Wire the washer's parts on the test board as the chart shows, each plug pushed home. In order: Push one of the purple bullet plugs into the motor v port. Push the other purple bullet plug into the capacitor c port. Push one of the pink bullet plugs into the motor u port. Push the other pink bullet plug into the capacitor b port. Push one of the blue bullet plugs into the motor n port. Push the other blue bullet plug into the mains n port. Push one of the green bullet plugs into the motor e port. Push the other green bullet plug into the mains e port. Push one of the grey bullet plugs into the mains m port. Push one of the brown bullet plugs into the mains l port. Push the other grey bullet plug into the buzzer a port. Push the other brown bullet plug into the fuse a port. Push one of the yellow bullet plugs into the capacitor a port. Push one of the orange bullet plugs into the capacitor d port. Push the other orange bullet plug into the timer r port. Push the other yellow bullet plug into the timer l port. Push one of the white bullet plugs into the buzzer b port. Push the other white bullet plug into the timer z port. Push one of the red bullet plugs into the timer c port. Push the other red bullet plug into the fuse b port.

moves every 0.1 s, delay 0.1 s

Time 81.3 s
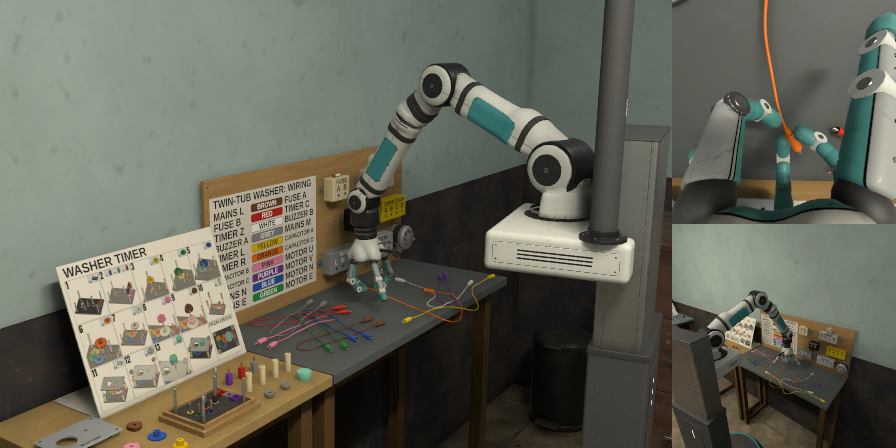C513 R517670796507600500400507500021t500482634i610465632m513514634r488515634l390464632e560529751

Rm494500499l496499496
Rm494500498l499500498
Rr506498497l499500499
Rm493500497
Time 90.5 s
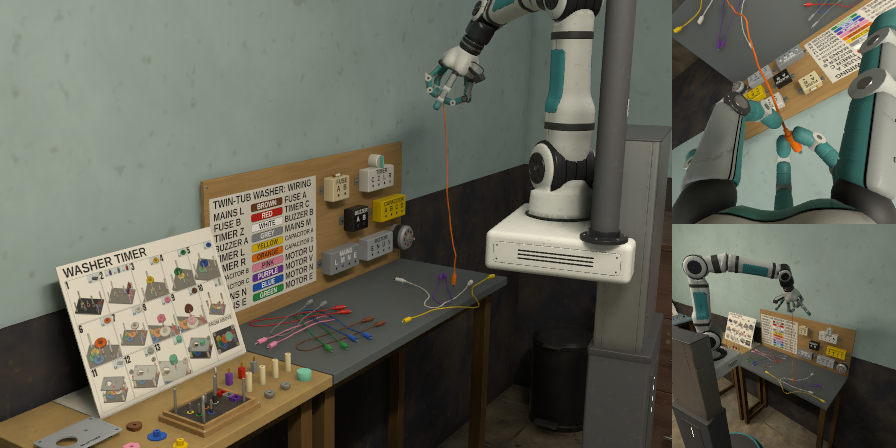C513 R561543808455586525424449541019t500483633i611464631m511514633r489514633l387464629e617481695

R466499489500498500500r521498489
R464499488500498500500m478499489
R464499489500498501500
R465500489500498501500
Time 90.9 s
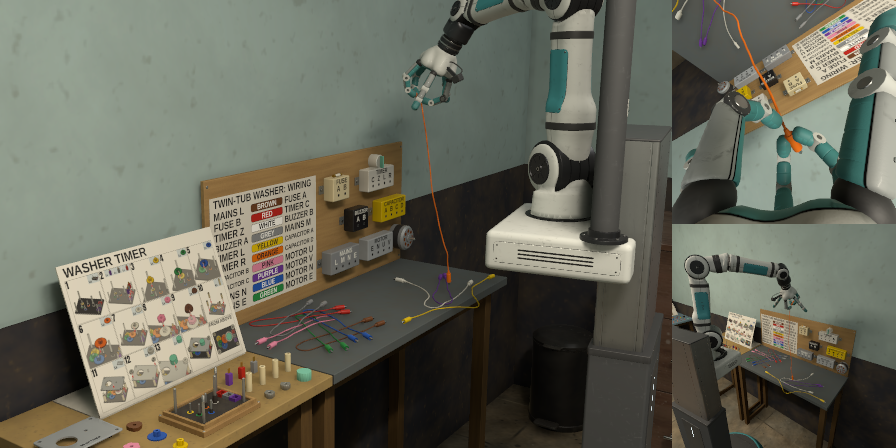C513 R545543803454586523423449538019t500483633i611464631m511514633r489514633l387464629e616481696

R468500490500498500500r521498488
R472499491500498500500m478499488
R476501492500498501500t500500499
R479504493500498501500
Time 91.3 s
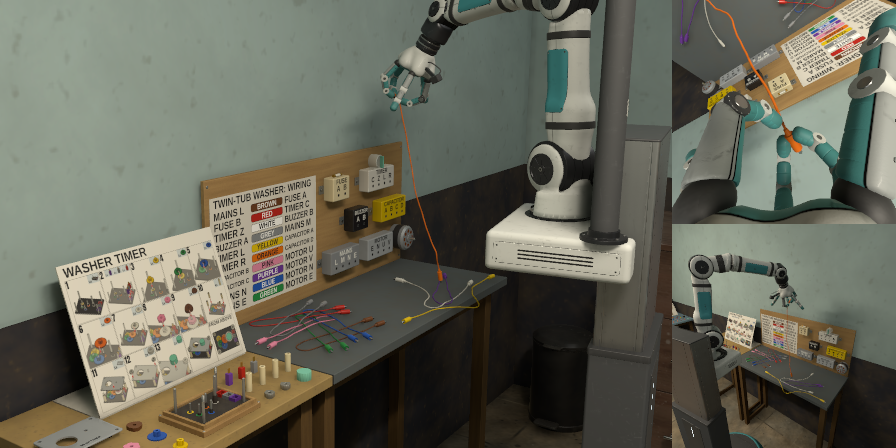C513 R530543799453586522422449536019t500483632i611464631m511514633r489514633l387464629e614481699

R481508494
R483511495t500500501r521497488
R487514495500499500500
R491516496
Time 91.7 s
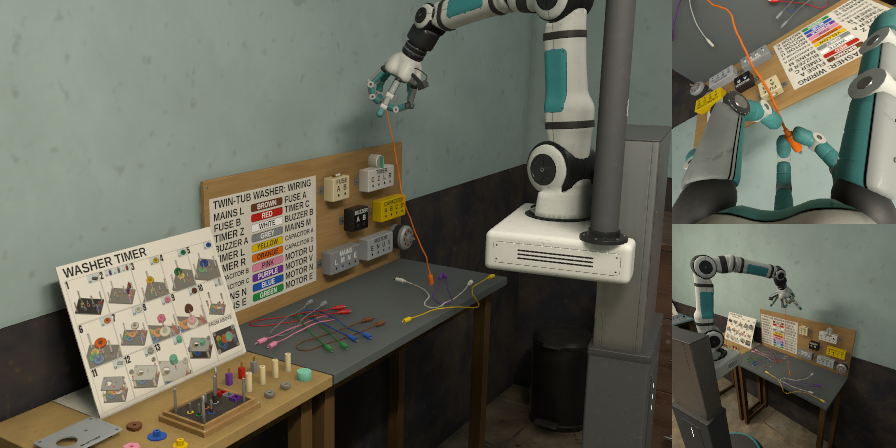C513 R523547796453586522422448535019t500483632i611464631m511514633r489514633l387464629e613481701

R498517496
R504517494499500500500r522497488
R510517491499500499500m477498488
R515518488499500497500
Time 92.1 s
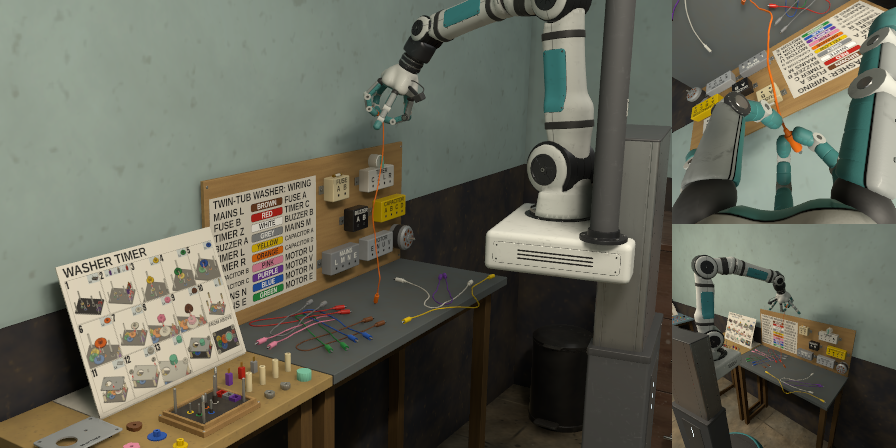C513 R523555794454586521421449535019t500483633i611464631m511514633r489514633l387464629e612481702

R520521484498500495500
R523525482497500493500
R524527480496500492500
R525530478495500491500
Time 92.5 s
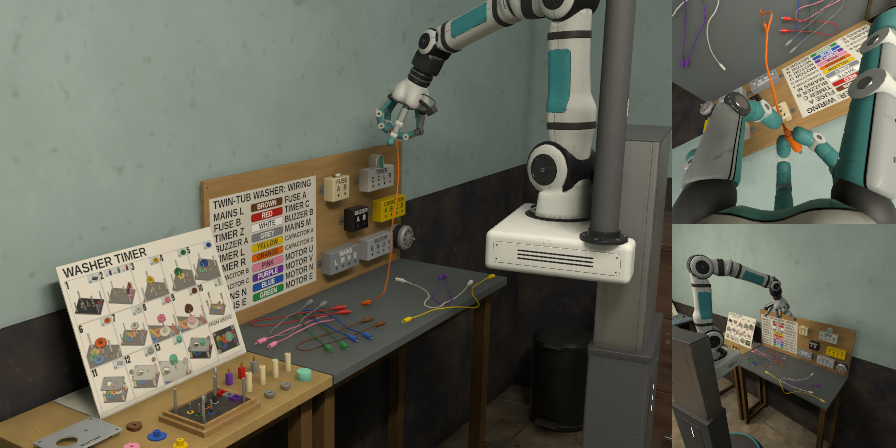C513 R533567786462591517417459537019t500483633i611464631m511514633r489514633l387464629e616481697

R527533478495500490500m477498487
R527536478495500489500r522497487
R526540478495500489500
R524544479495500489500
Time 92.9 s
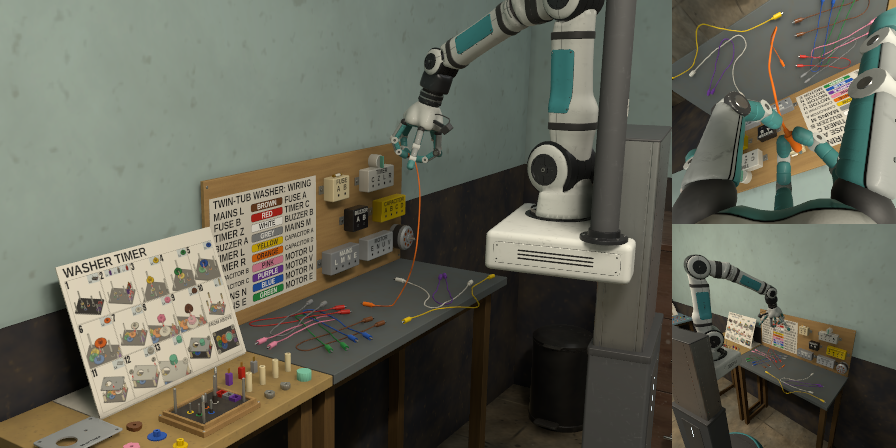C513 R544583776476597510412474539019t500483633i611464631m511514633r489514633l387464629e617481696

R522547481495499488500
R520550484495500489500r523497487
R516552488495500490500
R511552491496500490500
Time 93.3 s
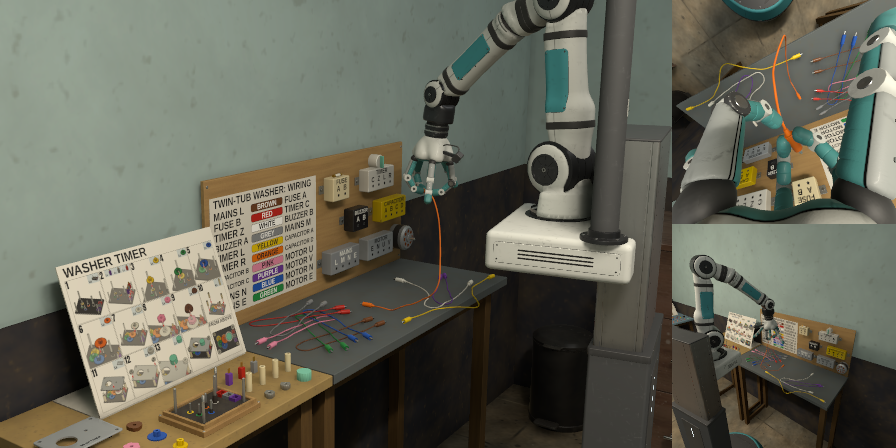C513 R553605768493600503409492540019t500483633i611464631m511514633r489514633l387464629e610482704

R504553496497500491500
R497554500497501493500
R490553504497502495500m476498487
R485552507498502496500
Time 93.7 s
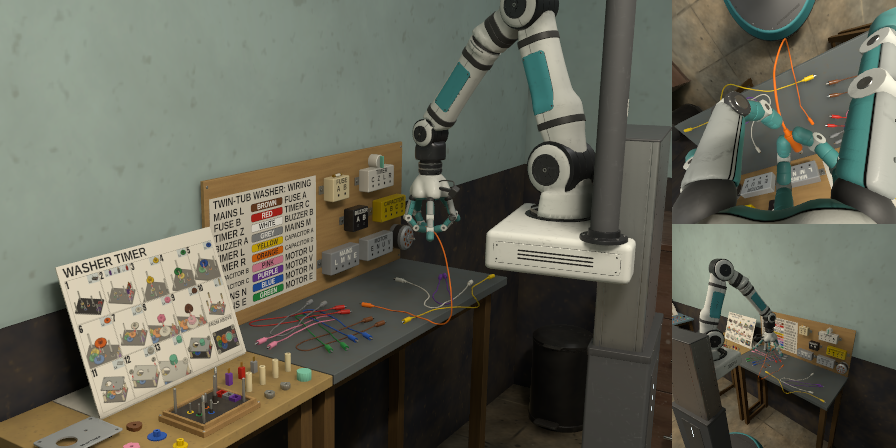C513 R553626767503600498409504541019t500483633i611464631m511514633r489514633l387464629e599485716

R481551509499503498500
R479549510500503500500
R477546511501503500500
R476543512501503500500m476498486
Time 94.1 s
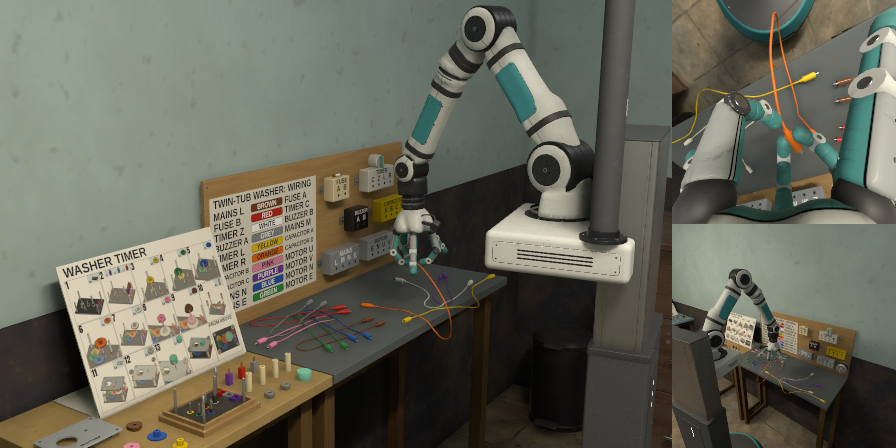C513 R545648771507600496411508545019t500483633i611464631m511514633r489514633l387464629e581498733

R475539512500504501500
R475535511500504501500r523496486
R478530511501503501500
R480526509501503501500
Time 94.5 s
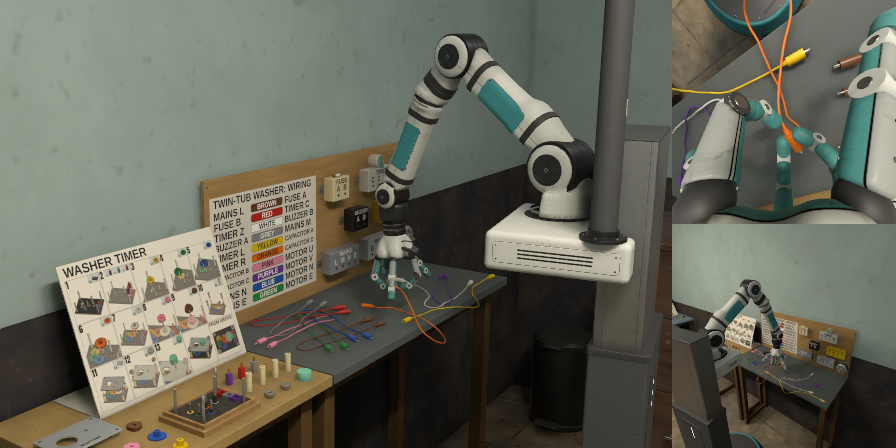C513 R532667777507600496414508550019t500483633i611464631m511514633r489514633l387464629e565516745

R484520507
R488514506500501501500r524496486
R494508504500501501500
R498504501
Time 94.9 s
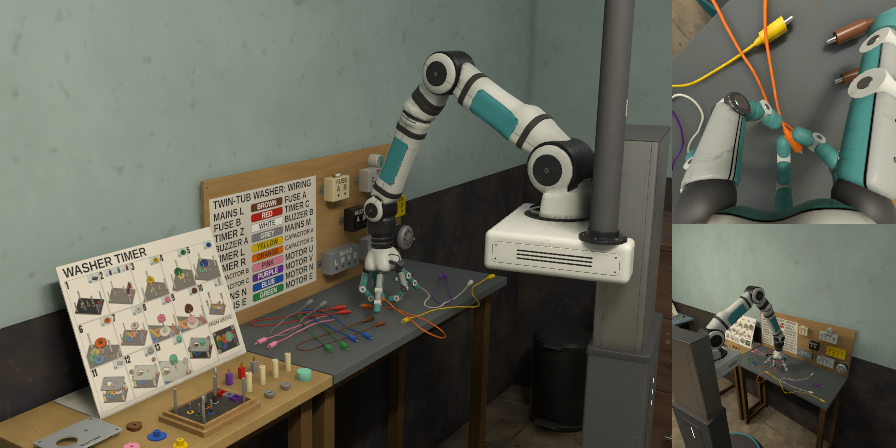C513 R527674780506600496415508552019t500483633i611464631m511514633r489514633l387464629e561523748

R500506500
R500511500
R501512500
R501509500
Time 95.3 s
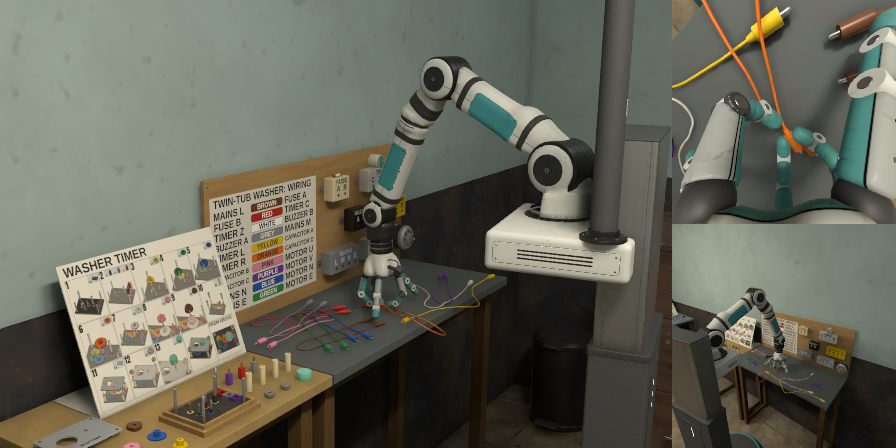C513 R526678780506600496415507552019t500483633i611464631m511514633r489514633l387464629e560526748

R501505500
Rt500498500m476499486r523497486
R501501499t500494500m479502487r521501487
Rt500489500i502500498m481506488r518505488
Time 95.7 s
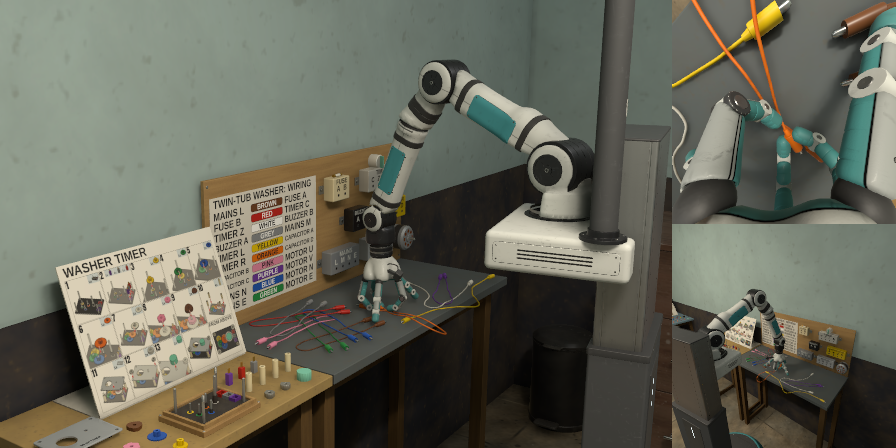C513 R526680780506600496415507552019t500482632i612463630m511514632r489514633l387464629e559528749

Rt500485500m484510489r516509489
Ri502500498m486512490r513509490
Rt500496500m487510491r513507491
R501499500m487508493r512504493
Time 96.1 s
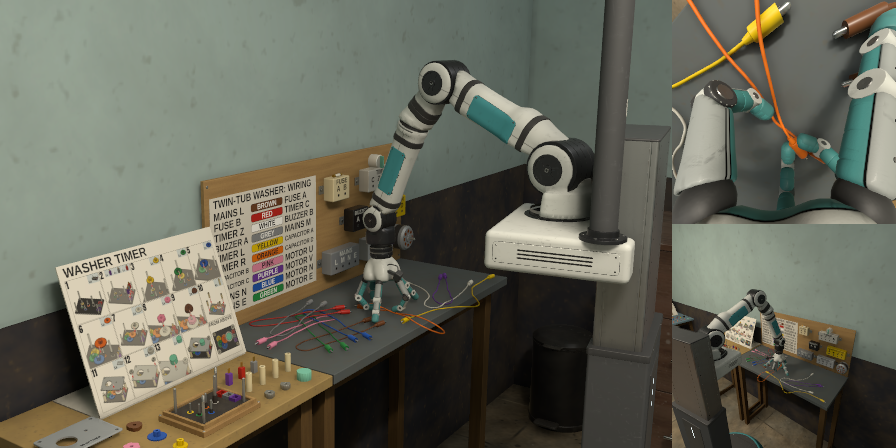C513 R526680780506600496415507552043t500468632i612464630m511525628r489526629l387464629e559528749

R501498500t500500501m496502499r504500499
R501496500501500500500t500502500i500499500m503496503r497495502l502500502
R501492500t500505499i497500503m504493503r497493502l506502505
R501488500t500505498i494502505r498493501
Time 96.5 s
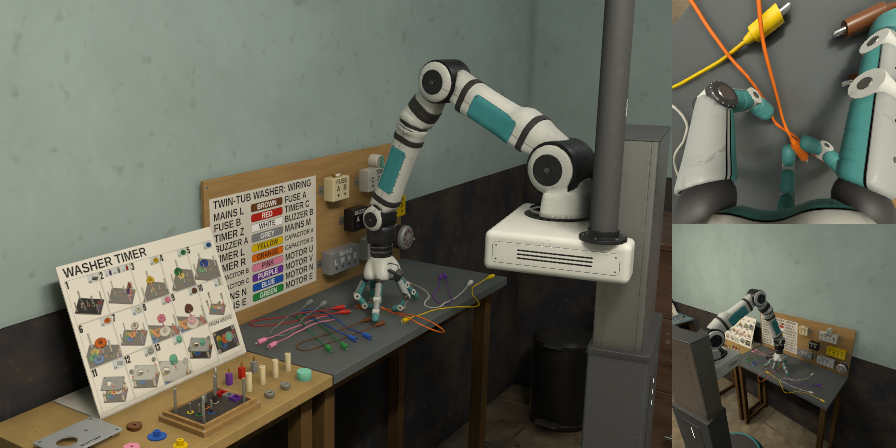C513 R526679780506600496415507552043t500470632i611464631m514525630r486525630l389464631e559527749

R501485500t500505498i493503506m500495500r500495500l506502505
R500481500t500504498i494502505m499496499r501496499l506502505
R501477499t500499502i506498494m502501502r498501502l494498495
R501475499t500498502i507498494m502501502r498501502
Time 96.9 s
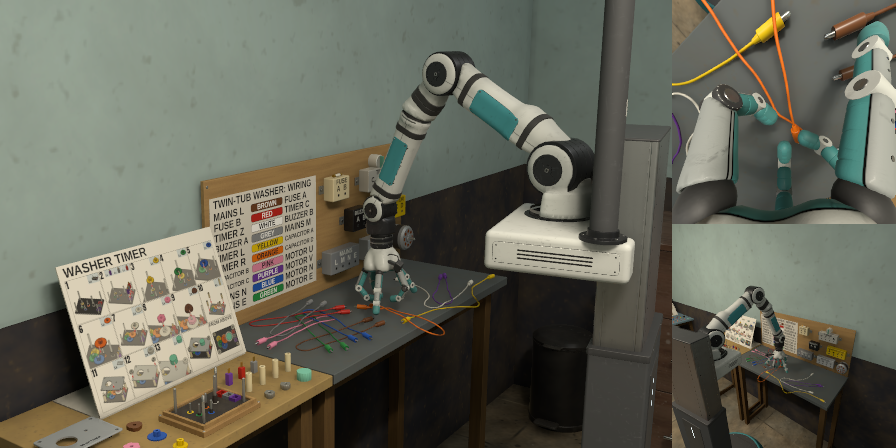C513 R526672780506600497415507552034t500475630i605466637m514520630r486521630l395466636e561523747

R501483500i507498494
Ri504499497
hold
hold
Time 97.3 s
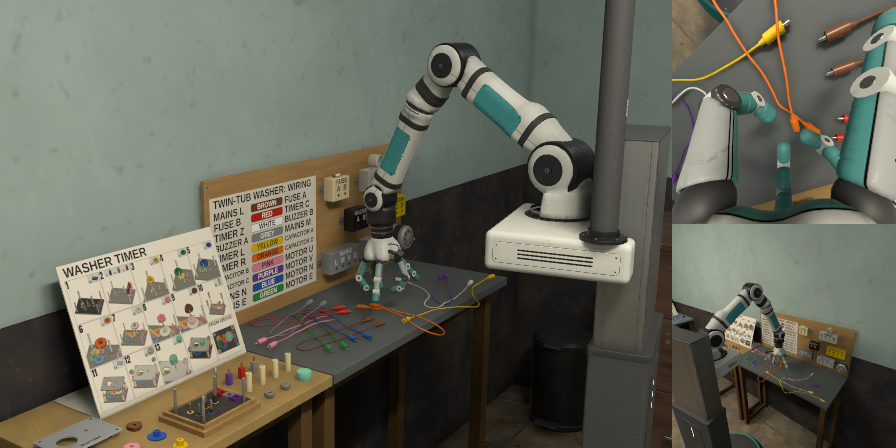C513 R526667780506600497415507552038t500473632i613464630m516522632r484522632l388464630e563518745

hold
hold
hold
hold
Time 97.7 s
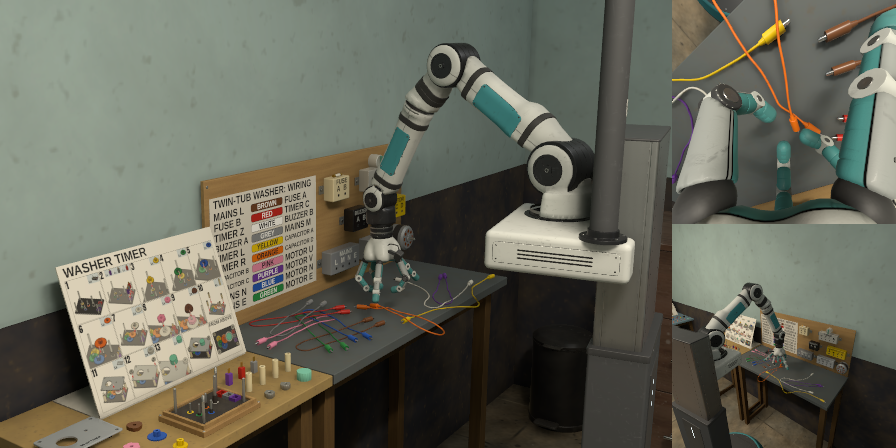C513 R526667780506600497415507552038t500473632i612464630m516522632r484522632l387464629e563518745

hold
hold
hold
R506495515
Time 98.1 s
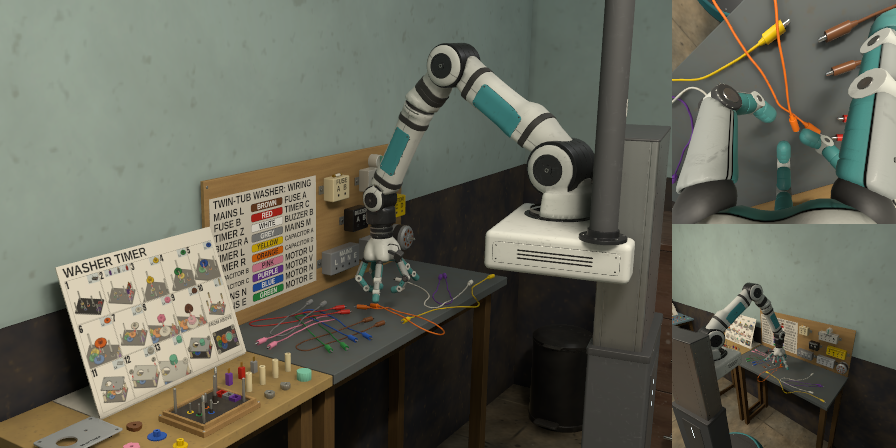C513 R526667780506600497415507552038t500473632i612464631m516522632r484522632l387464629e563518745

R512492532500501501500
R517494545501502502500
R520497552
R521499557501501501500
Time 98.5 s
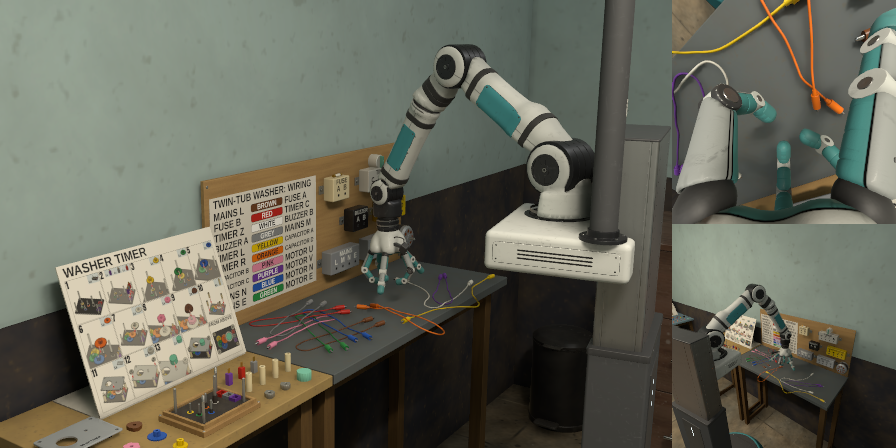C513 R533665798504600497416505554038t500473632i612464631m516522632r484522632l387464629e569520753

R522500558501501501500
R522501557502501502500
R521502557502502502500
R521504556
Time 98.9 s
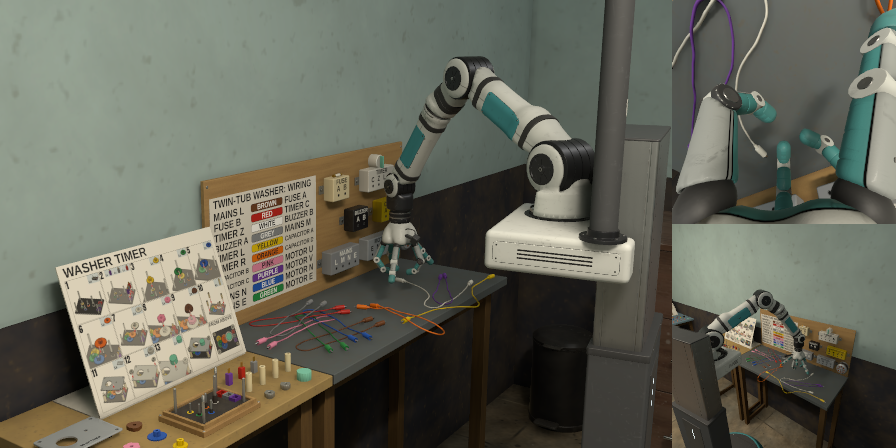C513 R541665823502600498417502556038t500473632i612464631m516522632r484522632l387464629e576529764

R521506554502501501500
R518510546502501501500
R514513535501501501500
R507514519496501504500
